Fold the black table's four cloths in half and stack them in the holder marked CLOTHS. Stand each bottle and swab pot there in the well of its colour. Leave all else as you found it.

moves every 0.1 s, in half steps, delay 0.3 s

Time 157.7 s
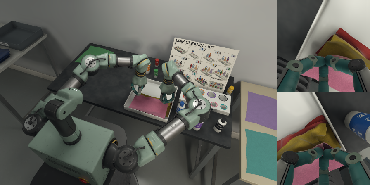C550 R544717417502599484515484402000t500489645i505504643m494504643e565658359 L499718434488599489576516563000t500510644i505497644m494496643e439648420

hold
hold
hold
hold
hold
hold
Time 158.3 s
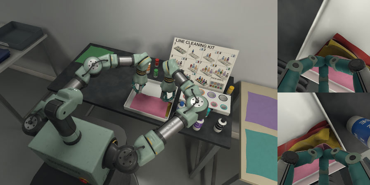C550 R545717420501599483515483402000t500489645i505504643m494504643e564657361 L500718437488599489576517563000t500510644i505497644m494496643e442650418

L495498496
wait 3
R499500502 L499500502
R502504507 L500502506
R503508514 L501506513
R504510519 L504510517
R505510521 L505512521
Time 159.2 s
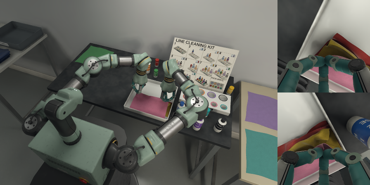C550 R545717420501599483515483402000t500489645i505504643m494504643e564657361 L500718437488599489576517563000t500510644i505497644m494496643e441650419

R507510522 L507514522
R507512522 L504514523500500500500
R507516522 L505516521
R507516520 L504516519
R505516519 L504516517
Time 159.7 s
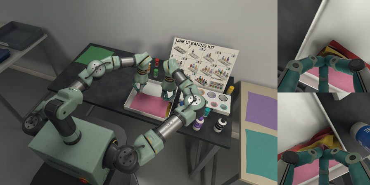C550 R547720424501599483515483403000t500489645i505504643m494504643e562659364 L502720441488599488576517563000t500510644i505497644m494496643e445654417

R504514517 L503514514
R503512514 L500512511
hold
hold
hold
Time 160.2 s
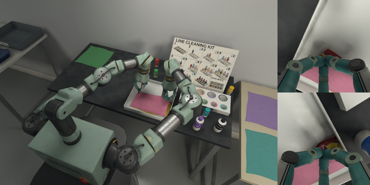C550 R548723428501599483515483403000t500489645i505504643m494504643e560661368 L504724446488599488576517563000t500510644i505497644m494496643e452662413

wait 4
Rt500506496i494495495m506496496 Lt500494497i493505495m507504496
Rt500497500i505502501m496502501 Lt500504500i504498500m496498500
Rt500490502i513506503m489506504 Lt500511502i513493503m489494503
Rt500489502i514507503m487507504 Lt500512502i515492503m487493503
Ri511506503 Li512493503
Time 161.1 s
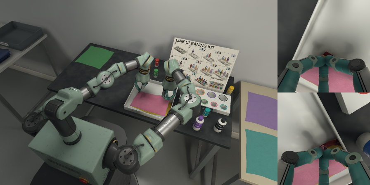C550 R549724429501599483515483402000t500489645i505504643m494504643e559661369 L504725447488599488576517563000t500510645i505497644m494496643e455666410

Rt500497501i505503501m495503501 Lt500503501i505497501m495497501
hold
R498496499
R498494499503500499500 L493496497503500499500
R497490501505500498500 L493492497505500498500
R497484501510500497500 L493484497510500495500
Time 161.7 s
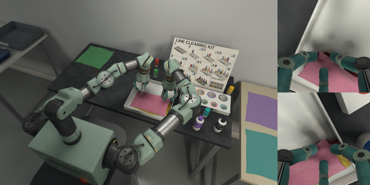C550 R549724429501599483515483402027t500478647i519511646m481511647e559661369 L504725447488599488576517563027t500521647i519489647m481489646e455666410

R497478501512498496500 L493478495513500494500
R498470499513498494500 L493470495513502494500
R498466499514498492500 L494466493513502494500
R499462497515500493500 L494462493515502495500
R495460496515500493500 L494460493515502493500e468462516
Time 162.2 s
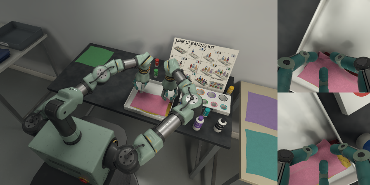C550 R549722429503599488515488402027t500479647i519511646m481511647e560661367 L504723447489599493576513563027t500521647i519489647m481489646e450660414

R495460492517498494500 L494460493517502494500e465464512
R493460491517498494500 L493462491516500491500
R494462489517498494500 L492464488518500492500
R494466487517498494500 L492466486518502492500
R494468487515500493500 L492468486517502494500
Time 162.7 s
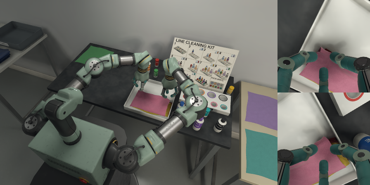C550 R549715429507600498515497401027t500479647i519511646m481511647e563658363 L504716447493600504578503563027t500521647i519489647m481489646e443651417

R494470489515500493500 L494470487515502495500
R493472491513500494500 L494474489513500494500
R495478492510498495500 L493478491510500495500
R496484494 L494484493
hold
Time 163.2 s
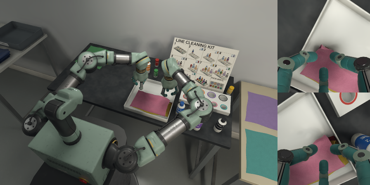C550 R548709428512599510516508402027t500479647i519511646m481511647e566656357 L504710445497599515578493562027t500521647i519489647m481489646e437643419

R497494497503500499500
hold
hold
hold
B501500500
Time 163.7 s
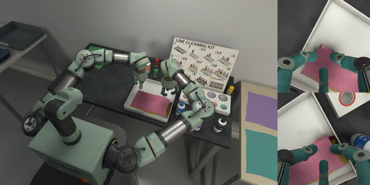C550 R548707427513598513517511402027t500479647i519511646m481511647e568655354 L503708444499598519578489562027t500521647i519489647m481489646e435640419

B507500500
B519499500
R499500504 B531499500
B538499500
B538499500
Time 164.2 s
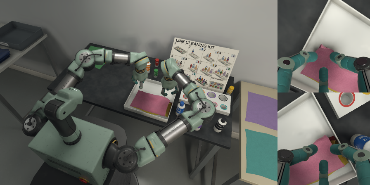C550 R548707427513598514517512402027t500479647i519511646m481511647e568655355 L503707445499598519578489562027t500521647i519489647m481489646e435640420

B531499500
B518500500
hold
L492490486503502499500
hold
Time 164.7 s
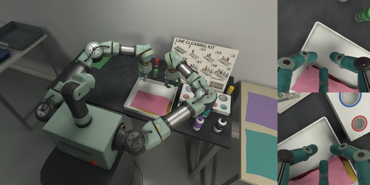C550 R555708445513598513517511402027t500479647i519511646m481511647e574655371 L511709463499598518578490562027t500521647i519489647m481489646e441640435

hold
hold
hold
hold
R496494494500500500500
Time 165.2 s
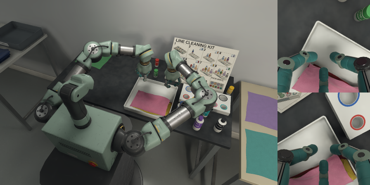C550 R555707444513598514517512402027t500479647i519511646m481511647e575655371 L510708461499598519578489561027t500521647i519489647m481489646e442640436

L495494496
hold
hold
hold
hold
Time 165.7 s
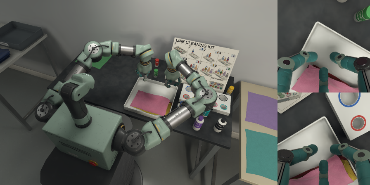C550 R555707444513598514517511402027t500479647i519511646m481511647e575655372 L510708462499598519578489561027t500521647i519489647m481489646e442640437

R496500494495500502500t500497500i502501500m498501500 L494502493495500502500t500503500i502499500m498499500
R494506489488502504500 L492506488490498505500
R492512486481502505500 L491512484482498508500
R491516484476502506500 L490514481479498509500
R490520481474502507500 L489518479474498512500
R489520479471502508500 L486520475472496513500
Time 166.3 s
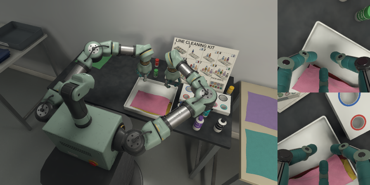C550 R555708444513598512517510402029t500477647i520511646m481511647e574655372 L510708461499598518578490561029t500523647i519489647m481489646e442640437

R488522476469504509500 L486522475469496514500
R488524476466504511500 L485524473468496516500
R486526475466504511500 L485526473468496516500
R486528475464504510500 L483526472468496516500
R487528473464504510500 L484526470466496515500
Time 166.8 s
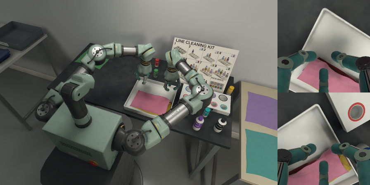C550 R553712440507600494515493401032t500476647i521512646m479512647e572655377 L508712457490600500577507563032t500524647i521488647m480488646e446645436

R487528473466504511500 L484526470466496515500
R488528476466502511500 L485528473466498515500
R489532479470502510500 L487530473471498515500
R490536481478502507500 L488534476479498509500
R491540484 L489538479
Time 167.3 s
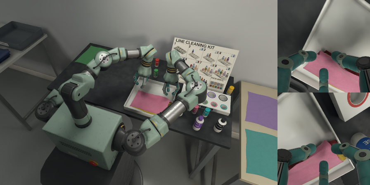C550 R551718435500595470513471405032t500476647i521512646m479512647e567656383 L505718452480596478573529561032t500524647i521488647m480488646e453654434

R492540486 L487538482
R494536489 L489536485
L492526488
R498512495
hold
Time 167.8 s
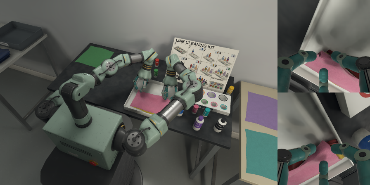C550 R549725431495590457514458410032t500476647i521512646m479512647e565660387 L504725448475590465570542557032t500524647i521488647m480488646e458663431

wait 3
Ri502501501
L493498497
L491498496
Ri503501501
hold
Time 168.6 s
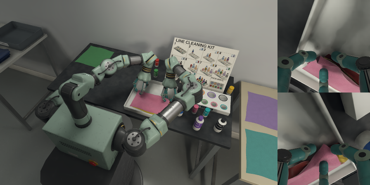C550 R549728430495590457514458410031t500476647i520512646m479512647e566662387 L504728447475590465570542557032t500524647i521488647m480488646e457665433

hold
hold
R497500497493500502500t500502499i499499500m502499499 L497498492504500500500t500498499i498501499m501501499e496506505
R493502497488502504500t500506498i495497498m507496497 L498498489507502498500t500495498i494503498m505503498
Rt500506498i494496498m507496497 Lt500496500i497502500m502501500
Ri495497498 Lt500499500i498501500m501501500
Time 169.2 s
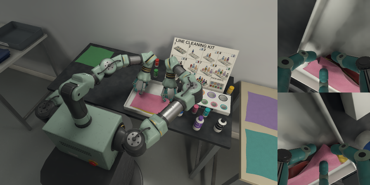C550 R549728430495590457514458410031t500476647i520512646m479512647e566662387 L503728447475590465570542557032t500524647i521488647m480488646e456664433

Ri499499500m502499500 Lt500496499i495503498m505503499
R497496497499500502500i499500500 L496496494501500498500t500499500i499500500m500500501
Rt500501500 Lt500497499i496502499m503502499
Ri499499500m501499500 Lt500502501i503499501m498499501
Rt500501500 Lt500498499i498502499m503502499
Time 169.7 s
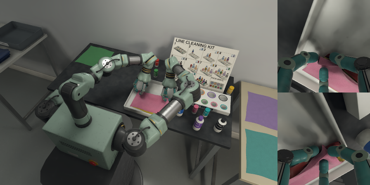C550 R549729430493588452514454413018t500481645i514508644m486509644e564662389 L504728446475591468571540558024t500520646i517490646m482490646e455663435

Rt500501500i499499500m502499500 Lt500496499i495503498m505503498
hold
Rm501499500 Lm504502498
Lt500499500i498501500m502501500
Rt500500501i501501501m499500501 Lt500501501i500500501m500499501
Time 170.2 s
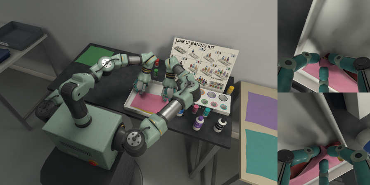C550 R549729430493587452514453413017t500482645i514508645m486508645e564662389 L504728446476592468571539558018t500518645i514492645m486492645e454663435

Rt500499501i502501501 Li502499502m499499502
Rm499501501
Lm499499501
hold
R496496499503500499500t500502500i498499500m502499499 L495496496t500498500i498501499m502501499
R493494495508498495500t500504498i495497498m505497497 L496494494503500499500t500496499i495503498m505503498
R491492495513498494500 L497492492i495503497
R492492493513498494500t500504499i496497498m504497498 L497492492t500496499m504503498
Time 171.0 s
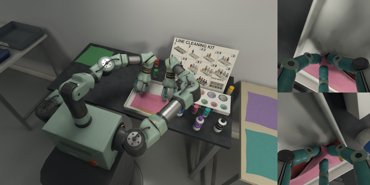C550 R549729430493588452514453413018t500482646i515508645m486509646e564662389 L504728446476592468571539558014t500516646i512493646m487492646e454663435

Li497502499m503502499
Lt500497499
Ri498499500m502499500
Li499501500m501501500
Rt500502499 Lt500499500m500500501
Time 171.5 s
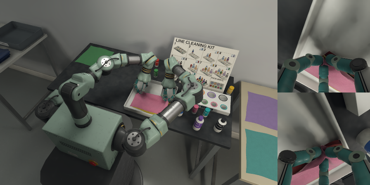C550 R548728429496591458514459410009t500486645i510505644m490506644e566662386 L504727445476592469571538558006t500513645i509495644m491495644e453662435

Rt500503499i497499499m503498499 Li501500500
Lt500500501i501500501m499499501
hold
hold
Rt500500501i499500500m501500500
Rt500499501i501501501m500500501
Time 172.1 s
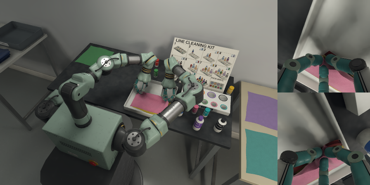C550 R548728429496591458514459410006t500488644i509505644m491505644e566662386 L504727445476592469571538558007t500513646i509495645m491495646e453662435

R496496499497500501500t500502500i497499499m503498499 L497498497t500496498i496502498m503502498
R496496500495500502500t500505498i494497497m506497497 L499498497497500501500t500493497i492504496m507504496
Ri493497497m507496497 L499498497495500502500i492505496m508505496
R496496500495502502500t500505498 Lt500494497
Ri494497497
Lt500494497i492505496
Rm507496496
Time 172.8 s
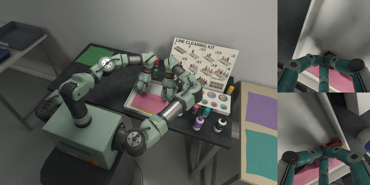C550 R548728430495590456514457411004t500489645i509504644m491505645e565662387 L504727445475591467571540558004t500511646i508495645m492496645e455663435

Rt500505498
hold
hold
Rt500509496i489494494m512493493 Lt500490495i487507492m512506493
Rt500512494i485492491m516491490 Lt500487493i484509489m516508490
Rt500512493i485492490 Lt500486493i483510489
Ri485492490m517490489
hold
Lm516509489
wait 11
R498492499503500499500 L494492498501500498500
R498488499506498500500 L496488500501500496500
R500480500508498501500 L497482503501500492500
R500476500512498502500 L496478505501500492500
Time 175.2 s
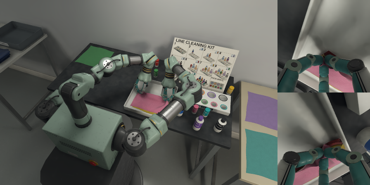C550 R547728430494589455514456411002t500491645i508504644m491505645e565662388 L504727445475591467571541558003t500510646i508495645m492496645e456664434

R499472502512500502500 L498474506502500490500
R499470504514500503500 L498472506504500491500
R500468504513500501500 L498472506507500492500
R500468504513498499500 L498472506509500493500
R500470504512498496500 L497472503510500495500
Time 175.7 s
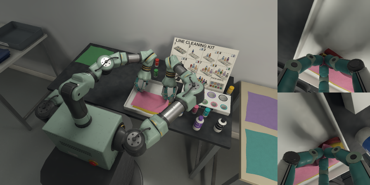C550 R548725430493592461515462409002t500491645i508504644m491505645e567660385 L505724447479592468573537558003t500510646i508495645m492496645e453661435

R500472504513498494500 L497472503510500495500
R500474504510500495500 L497476503510500495500
R500478504508500495500 L497480503510502497500
R499484502505500498500 L497486501
hold
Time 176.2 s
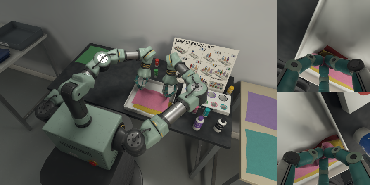C550 R548720432495595469516470406002t500491645i508504644m491505645e569658382 L505719448483595473574530560003t500510646i508495645m492496645e450656437

L497496497501500498500
hold
R496496499
hold
hold
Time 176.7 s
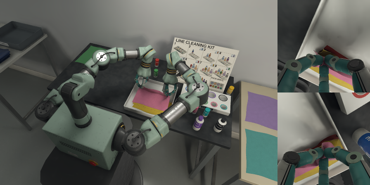C550 R549717432496596472515473405002t500490645i508504644m491505645e569656381 L505717449484596477575528560003t500510646i508495645m492496645e449654437

hold
L496496499
L498496499
hold
hold
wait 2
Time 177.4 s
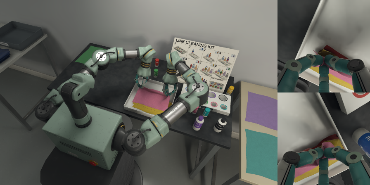C550 R549717432496596472515473405002t500490645i508504644m491505645e569656381 L506717449484596476575527560003t500510646i508495645m492496645e449654437

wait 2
R497490501503500499500 L496492500503500499500
R499482504505500498500 L497484503505500498500
R502474507508500497500 L498474506510500497500
R503468510510500495500 L499468508510500495500
R503464510512498496500 L501464509512500496500
R502460511513498494500 L502462511512500496500
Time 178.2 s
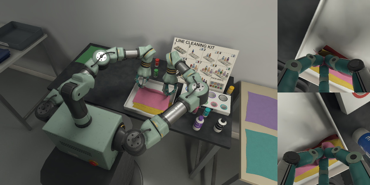C550 R549717433496596472515473405002t500490645i508504644m491505645e569656381 L506717449484596477575527561003t500510646i508495645m492496645e449653437

R503458514513498494500 L502458511512502496500
R503456514513500494500 L503458514513502494500
R503456514515500495500 L501456513515502495500
R503456514515500495500 L502456516515502493500
R505456515515498493500 L501458515515502493500
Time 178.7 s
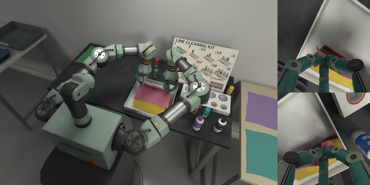C550 R550710435499598480515480403002t500490645i508504644m491505645e569652379 L507710452487598485576520562003t500510646i508495645m492496645e448648436

R505458515515498493500 L503458514515500493500
R503460514513498494500 L501462513513500494500
R501462513513500494500 L502462511513500494500
R502466511510500495500 L503468510512502496500
R503470510510500495500 L501472509510502497500
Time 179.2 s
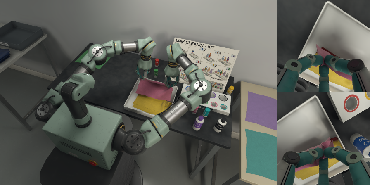C550 R551703439503599490515489402002t500490645i508504644m491505645e569648377 L508703455491599494577511563003t500510646i508495645m492496645e446643435

R500480506 L499480504507500498500
L497488501
hold
hold
hold
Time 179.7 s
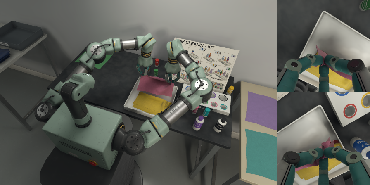C550 R552697441506600497515496401002t500490645i508504644m492505645e569645376 L509697458493600502578504563003t500510646i508495645m492496645e446639433

hold
hold
hold
hold
R499498497505500498500 L496500499503502497500
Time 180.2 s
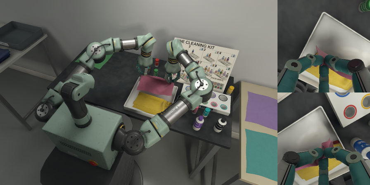C550 R552696442506600497515496401002t500490645i508504644m492505645e569645376 L509696458493600503577504563003t500510646i508495645m492496645e446638433

R501502498510500497500 L498502499508502497500
R501504498513498494500 L498506499513502494500
R501506498515498495500 L499506497515500493500
R501508498515498493500 L501508498518500492500
R503508499518498492500 L501508498520500493500
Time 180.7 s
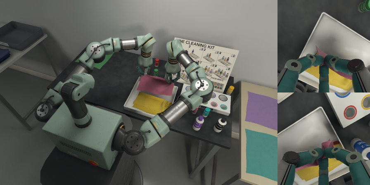C550 R552697442507600499515498401002t500490645i508504644m492505645e569645375 L509697458494600504578502563003t500510646i508495645m492496645e445638433

R503510499520498493500 L503510499520502493500
R503510499523498491500 L501510498523502491500
R502514494523500491500e522532476 L500514496523502491500
R497516490523498491500e523534474 L499516491523502490500
R494522483520500493500 L494522483518502492500
